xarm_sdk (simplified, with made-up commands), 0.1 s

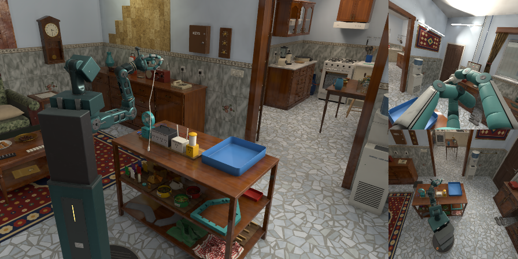R 448 -293 767, 7 -97 25, -96 -13 -25, 20, tips 0 30 107, 11 6 149, -11 6 150. Base. Camera -1226 -746 1040, 91 13 -39, 15 -99 3
arm.set_servo_cartesian([448.4, -293.5, 767.2, -45.3, -69.1, 141.2])
arm.set_gripper_position(116)
arm.move_thumb(0.0, 29.9, 106.8)
arm.move_index(10.8, 6.2, 149.5)
arm.move_middle(-11.2, 6.5, 149.7)
base.move(0.0, 0.0, 0.0)

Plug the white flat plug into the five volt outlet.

arm.set_servo_cartesian([453.4, -296.5, 765.1, -45.2, -69.3, 141.0])
arm.set_gripper_position(131)
arm.move_thumb(0.0, 29.8, 106.8)
arm.move_index(-12.7, -7.5, 131.2)
arm.move_middle(12.5, -7.4, 131.3)
base.move(27.8, -1.2, -4.9)
